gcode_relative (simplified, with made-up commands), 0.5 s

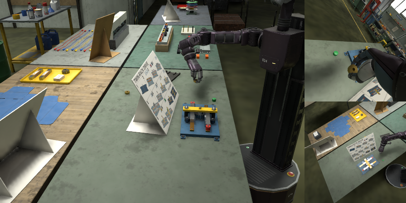R 544 -144 116, 0 0 -100, 10 99 0, 21, tips 12 21 104, 19 54 105, 5 55 105, -9 36 47, -18 35 43. Base. Camera 1528 935 739, -48 -75 -46, -84 55 -2

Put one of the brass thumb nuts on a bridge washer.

G91 G1 X2.2 Y0.0 Z-1.3 A0.0 B0.1 C0.0 S5.9
M100 (base) 36.6 -4.2 10.5
